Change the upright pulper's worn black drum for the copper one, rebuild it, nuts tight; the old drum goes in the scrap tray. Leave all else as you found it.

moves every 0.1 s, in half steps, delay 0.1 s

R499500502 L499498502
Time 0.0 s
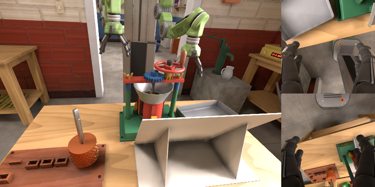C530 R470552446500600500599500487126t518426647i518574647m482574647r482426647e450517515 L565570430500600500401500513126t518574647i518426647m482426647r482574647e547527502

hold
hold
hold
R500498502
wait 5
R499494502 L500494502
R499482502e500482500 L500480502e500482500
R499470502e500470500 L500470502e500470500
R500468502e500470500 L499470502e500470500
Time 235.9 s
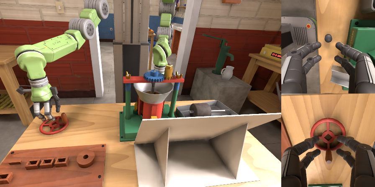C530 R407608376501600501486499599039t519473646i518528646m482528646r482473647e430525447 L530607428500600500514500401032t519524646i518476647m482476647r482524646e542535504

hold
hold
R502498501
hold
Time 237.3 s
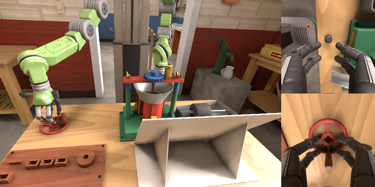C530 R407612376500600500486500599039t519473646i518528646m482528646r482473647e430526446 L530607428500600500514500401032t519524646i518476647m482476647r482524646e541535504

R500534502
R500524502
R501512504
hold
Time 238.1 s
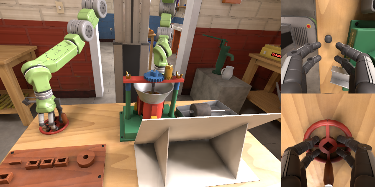C530 R407620376500600500486500599038t519473646i518528646m482528646r482473647e429527443 L530607428500600500514500401032t519524646i518476647m482476647r482524646e541535504

Rt500504500i500496500m500496500r500505500
Rt500504500i500496500m500496500r500505500
Rt500504500i500496500m500496500r500505500
Rt500504500i500496500m500501500r500501500
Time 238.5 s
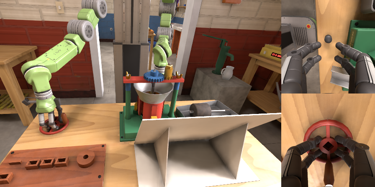C530 R407620376500600500486500599027t519479646i518522646m482523646r482478647e429527443 L530607428500600500514500401032t519524646i518476647m482476647r482524646e541535504

Rt500503499i500496499m500495499r500506498
Rt500511496i500483494m500482494r500518493
Rt500519492i500473488m500471488r500529487
R500486502t499521490i500470485m500469485r500532485
R500464502i500471486
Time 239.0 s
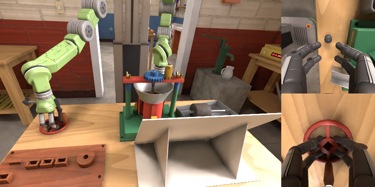C530 R407621376500600500486500599020t519482646i518519646m482520646r482481646e429527443 L530607428500600500514500401032t519524646i518476647m482476647r482524646e541535504

R501432498t499519491m500471486
R508406500r500530486
R519394502
R533392500
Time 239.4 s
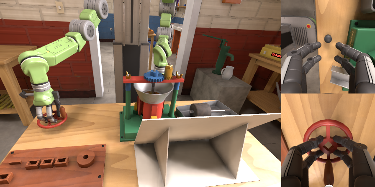C530 R407609376500600500486500599019t519483645i518519645m482519646r482482646e430527448 L530607428500600500514500401032t519524646i518476647m482476647r482524646e542535504

R547398499
R562406500
R572412500
R574416501
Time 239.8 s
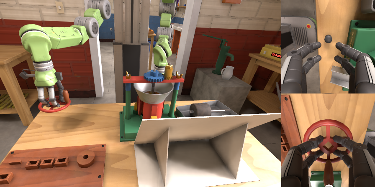C530 R417588376500600500486500599019t519483645i518519645m482519646r482482646e435524452 L530607428500600500514500401032t519524646i518476647m482476647r482524646e541535504

R576416501
R579416502
R579416502
R577418502500502500500
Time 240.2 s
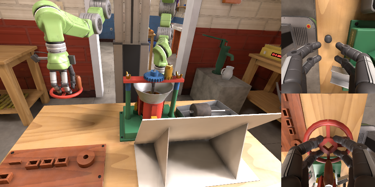C530 R433571376500600500486500599019t519483645i518519645m482519646r482482646e440519453 L530607428500600500514500401032t519524646i518476647m482476647r482524646e541535504

R581422502
R585426505
R590432506501500498500
R594440507
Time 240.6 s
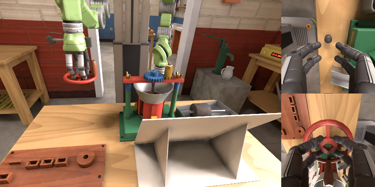C530 R450555377499600500487500599019t519483645i518519645m482519646r482482646e445512452 L530607428500600500514500401032t519524646i518476647m482476647r482524646e541535504

R599450510e533466490
R602460513e536462496 Le500496498
R604468514e537468493 Le500502498
R605476516e539476493 Le500506498
